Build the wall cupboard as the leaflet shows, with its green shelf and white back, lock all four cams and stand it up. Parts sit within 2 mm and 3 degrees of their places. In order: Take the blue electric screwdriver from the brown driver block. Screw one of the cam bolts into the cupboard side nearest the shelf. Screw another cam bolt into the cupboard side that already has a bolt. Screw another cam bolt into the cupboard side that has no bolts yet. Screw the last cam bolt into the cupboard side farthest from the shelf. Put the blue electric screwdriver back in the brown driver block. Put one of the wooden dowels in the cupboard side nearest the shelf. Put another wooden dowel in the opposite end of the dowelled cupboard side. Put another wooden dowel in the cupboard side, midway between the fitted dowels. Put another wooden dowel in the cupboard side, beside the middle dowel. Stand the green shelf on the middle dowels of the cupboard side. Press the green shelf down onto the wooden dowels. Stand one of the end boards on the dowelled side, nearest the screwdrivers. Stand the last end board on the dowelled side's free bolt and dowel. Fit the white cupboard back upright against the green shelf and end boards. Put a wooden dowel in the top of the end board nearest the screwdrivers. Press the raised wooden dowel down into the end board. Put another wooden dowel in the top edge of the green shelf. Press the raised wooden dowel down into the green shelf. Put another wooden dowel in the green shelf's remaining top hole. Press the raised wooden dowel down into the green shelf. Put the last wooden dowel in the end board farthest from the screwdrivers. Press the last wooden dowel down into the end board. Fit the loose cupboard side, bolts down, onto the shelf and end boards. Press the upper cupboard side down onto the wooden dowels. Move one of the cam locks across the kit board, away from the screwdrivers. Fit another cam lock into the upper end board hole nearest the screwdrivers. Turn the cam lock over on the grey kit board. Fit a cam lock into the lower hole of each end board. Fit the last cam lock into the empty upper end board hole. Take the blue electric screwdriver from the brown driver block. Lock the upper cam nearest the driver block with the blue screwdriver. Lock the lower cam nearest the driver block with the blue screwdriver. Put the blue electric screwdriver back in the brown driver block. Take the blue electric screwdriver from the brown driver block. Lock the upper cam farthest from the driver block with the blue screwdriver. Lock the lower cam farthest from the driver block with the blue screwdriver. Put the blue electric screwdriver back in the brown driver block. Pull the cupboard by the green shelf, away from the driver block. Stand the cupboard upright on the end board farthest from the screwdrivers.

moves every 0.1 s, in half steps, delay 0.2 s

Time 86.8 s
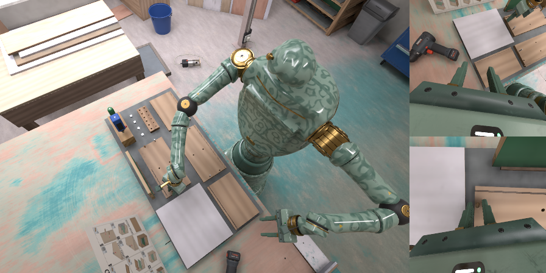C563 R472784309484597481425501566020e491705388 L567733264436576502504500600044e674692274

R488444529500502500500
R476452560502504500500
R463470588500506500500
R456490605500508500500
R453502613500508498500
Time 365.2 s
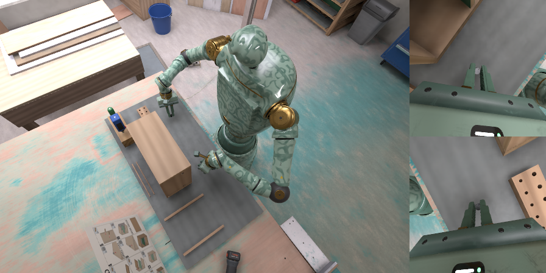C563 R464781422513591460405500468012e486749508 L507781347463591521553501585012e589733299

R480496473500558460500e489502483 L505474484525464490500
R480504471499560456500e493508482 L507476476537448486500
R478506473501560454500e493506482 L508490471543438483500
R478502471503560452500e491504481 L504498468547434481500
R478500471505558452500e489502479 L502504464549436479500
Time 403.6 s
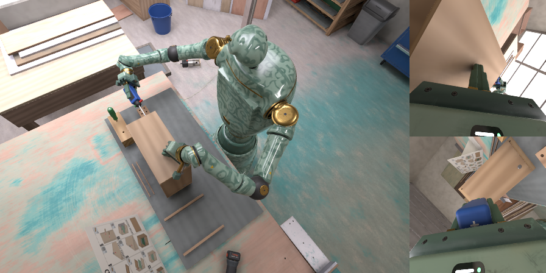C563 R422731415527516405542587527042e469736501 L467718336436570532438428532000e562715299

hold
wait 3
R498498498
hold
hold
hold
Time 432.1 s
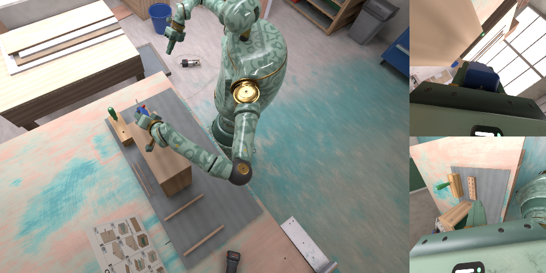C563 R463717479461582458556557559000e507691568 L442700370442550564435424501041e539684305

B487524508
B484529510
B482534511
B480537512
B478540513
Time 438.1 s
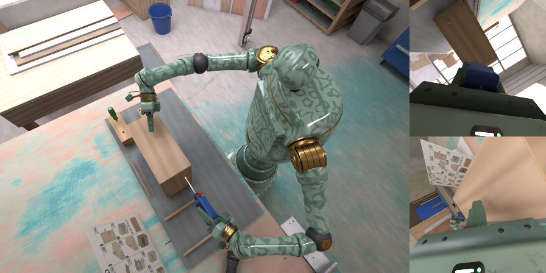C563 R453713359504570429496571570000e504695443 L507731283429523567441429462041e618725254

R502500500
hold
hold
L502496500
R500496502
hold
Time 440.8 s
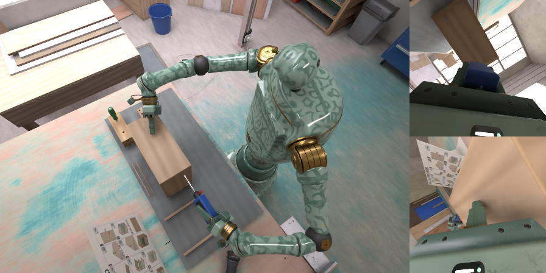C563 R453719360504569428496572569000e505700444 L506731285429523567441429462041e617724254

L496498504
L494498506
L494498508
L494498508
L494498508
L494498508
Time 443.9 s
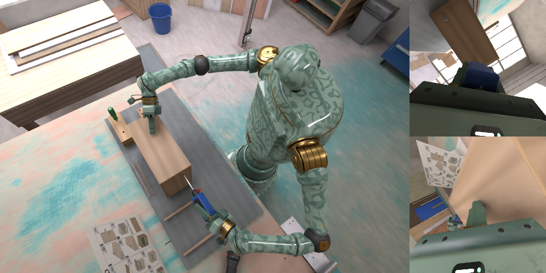C563 R453719360503570428496572570000e505699444 L505730287429523567441429461041e616725253

hold
hold
hold
hold
hold
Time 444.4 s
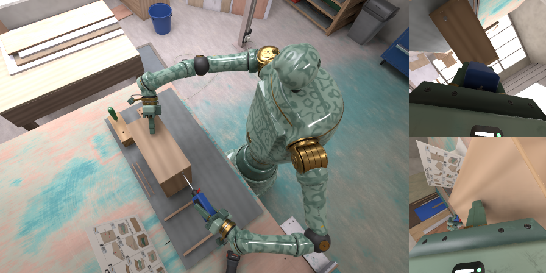C563 R453719360503570428496572570000e505699444 L505730287429523566441429461041e616724253

hold
hold
hold
hold
hold
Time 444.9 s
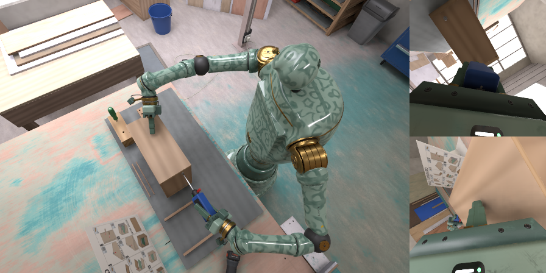C563 R453719360503570428496572570000e505699444 L505730287429523566441429461041e616724253

hold
hold
hold
hold
hold
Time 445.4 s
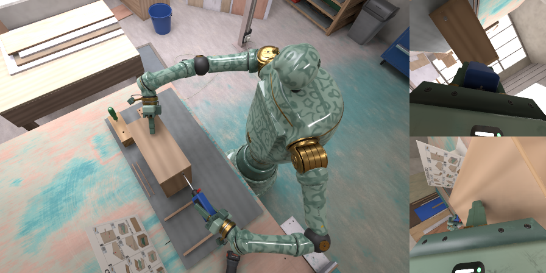C563 R453719360503570428496572570000e505699444 L505730287429523566441429461041e616724253

hold
L493500514
L500500504
L507500492
L515498477
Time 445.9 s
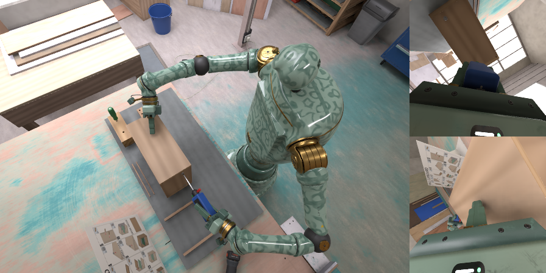C563 R453719360503570428496572570000e505699444 L505730287429523566441429461041e616724253

L522498463
L524500468507500490500
L519504481515502477500
L506504500518500471500
L495504516518500471500
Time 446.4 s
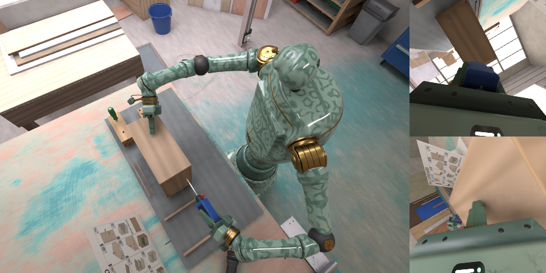C563 R453719360504569428496572569000e505700444 L509731280430524568437434459041e619723253

L493502516513500481500
hold
hold
hold
hold
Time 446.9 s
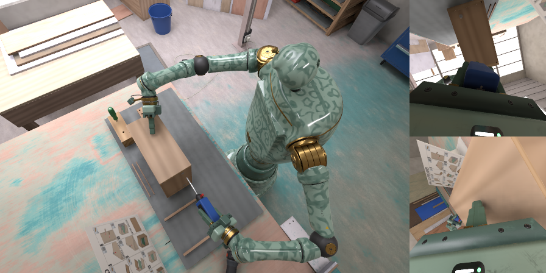C563 R453719360504569428496572569000e505700444 L509732282435528571427450453041e617717249

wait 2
L496498502
L492496506
L487496511
L485496513
L485496513
L489496511
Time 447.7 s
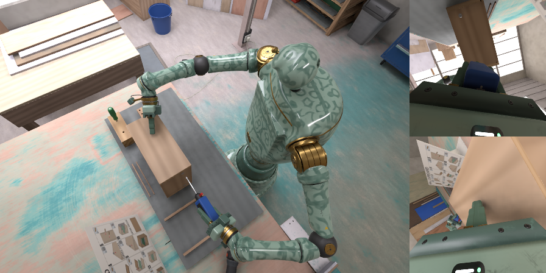C563 R453719360504569428496572569000e505700444 L508731284435528571427450453041e616717249

L493498508
L496498506
hold
hold
L498500500
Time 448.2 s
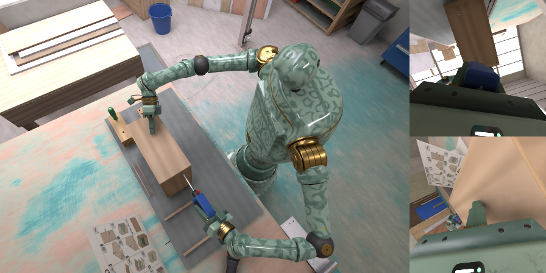C563 R453719360504569428496572569000e505700444 L505731286435528571427450453041e613717249

hold
hold
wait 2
L496498504
L496498506
L494498506
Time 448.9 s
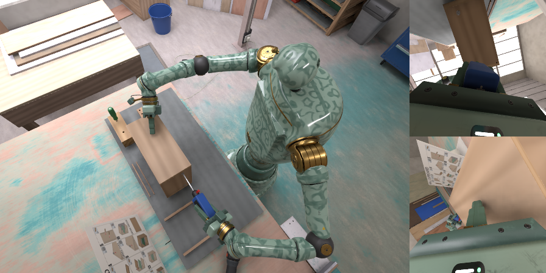C563 R453719360504569428496572569000e505700444 L505731286435528571427450453041e613717249

L494498508
hold
hold
L494498508500500500500
hold
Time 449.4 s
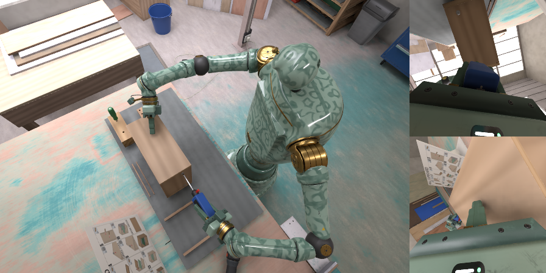C563 R453719360504569428496572569000e505699444 L505731287435528571427450453041e613717249

hold
hold
L494498508
hold
hold
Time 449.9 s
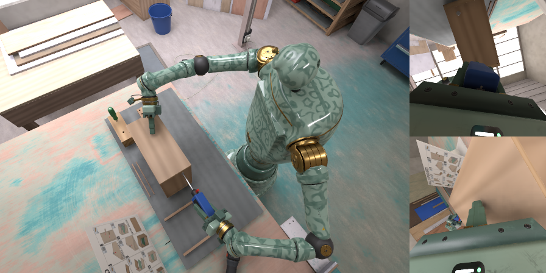C563 R453719360503569428496572569000e505699444 L505731287435529570427450454041e612716248

hold
hold
hold
L494496508
L493496510
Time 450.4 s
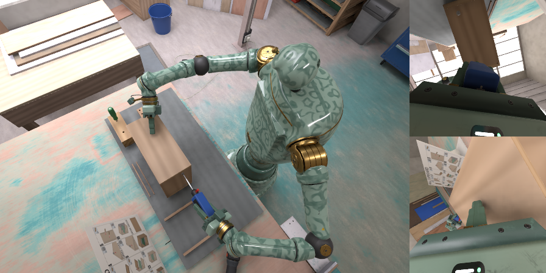C563 R453719360504569428496572569000e505699444 L504731287435529571427450454041e612716248

L493496512
L493498514
hold
hold
L491496515
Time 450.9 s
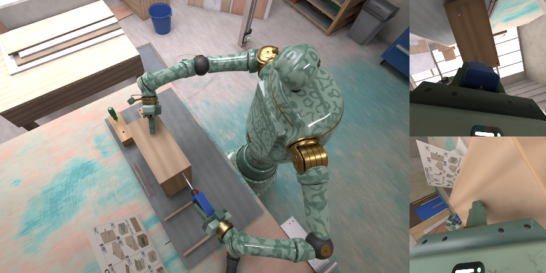C563 R453719360503570428496572570000e505699444 L504731287435529571427450453041e612716248

hold
hold
L491498515
hold
hold
hold
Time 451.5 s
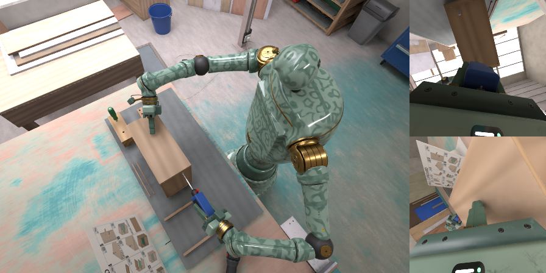C563 R453719360503570428496572570000e505699444 L504731287436529571427451453041e612716248

hold
hold
L496496506
L504496496
L513498481
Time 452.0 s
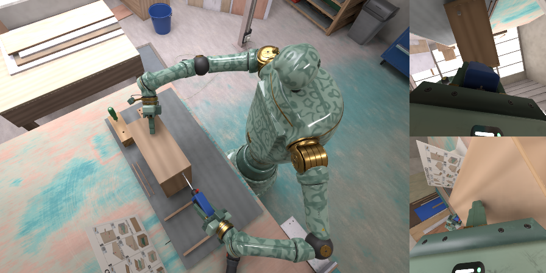C563 R453719360503570428496572570000e505699444 L504731287436529571427451453041e612716248

L518502471502500500500
L522528467502500496500
L520558469502500492500
L511586483503500486500
L498600500505500484500
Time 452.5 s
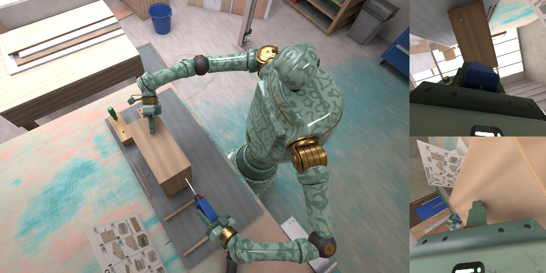C563 R453719360504569428496572569000e505700444 L508735281436529571426451453041e615716249

L493610512505498482500
L493610514503498482500
L495608512501498482500
L495604510501498484500
L494582508501498488500
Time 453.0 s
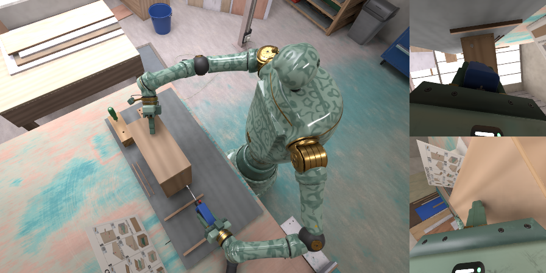C563 R453719360504569428496572569000e505700444 L508762282440536572420465451041e612726254

L496556506502500492500
L498526502502500494500
hold
L500498500
hold
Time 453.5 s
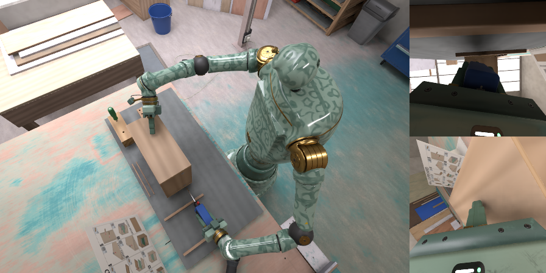C563 R453719360504569428496572569000e505700444 L507778283443540572418473450041e606734259

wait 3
L496498504
L494500508
L493500510
L491498513
L493498510498498502500
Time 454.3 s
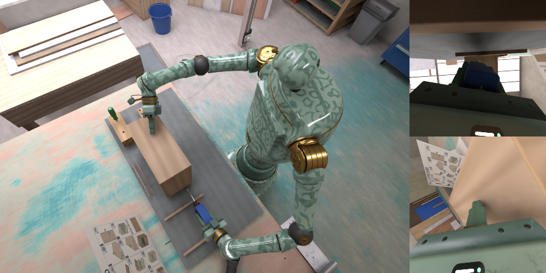C563 R453719360504569428496572569000e505700444 L507778284443540572418473450041e605734259

L496500506
L498500502500500500500
L498498500
hold
hold
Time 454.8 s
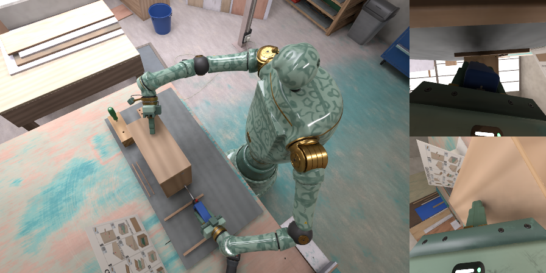C563 R453719360504569428496572569000e505700444 L505778286443540571418472450041e605734259

hold
L502498502
L500498504
L498498504
L496500504
L496500504
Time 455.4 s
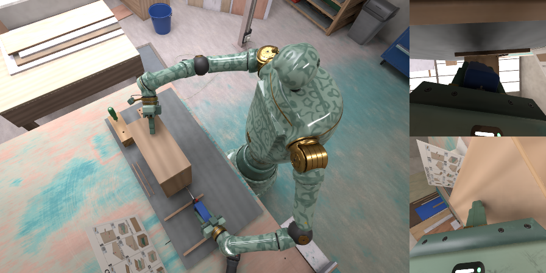C563 R453719360504569428496572569000e505700444 L506778287443540571418472450041e605734259

hold
hold
L496500506
hold
L496500508
hold
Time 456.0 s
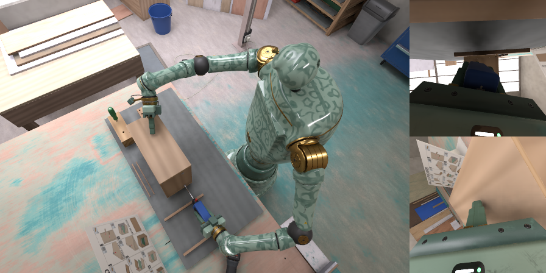C563 R453719360504569428496572569000e505699444 L505778287442540571418472450041e605734259

L496500508
L496500508
hold
L494500508
L495500510
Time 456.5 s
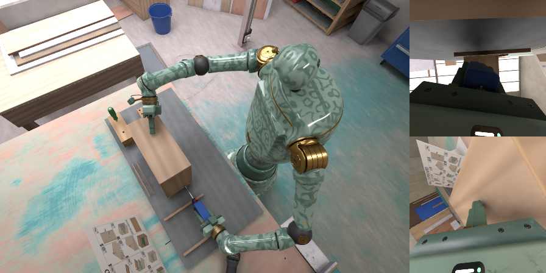C563 R453719360504569428496572569000e505699444 L505778287442540571418472450041e605735260

hold
hold
hold
hold
hold
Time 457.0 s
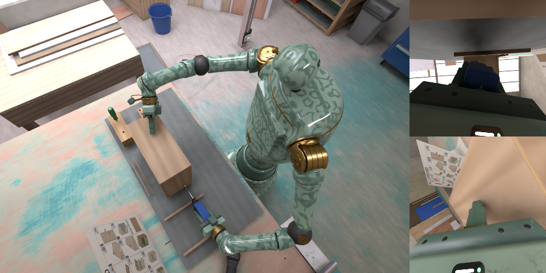C563 R453719360504569428496572569000e505699444 L505778287442540571418472449041e605735260

hold
hold
hold
L493500512
L491500515
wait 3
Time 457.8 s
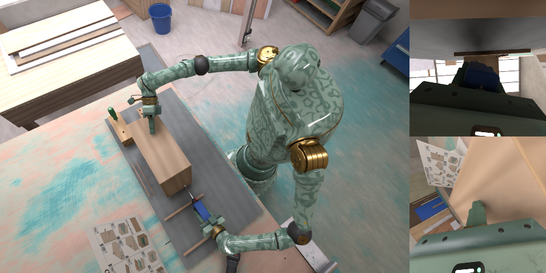C563 R453719360503570428496572569000e505699444 L505778287443540571418473450041e604734260

L491500517
hold
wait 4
R500508500 L496500504
R500496500 L504498494
R500482502 L513496481
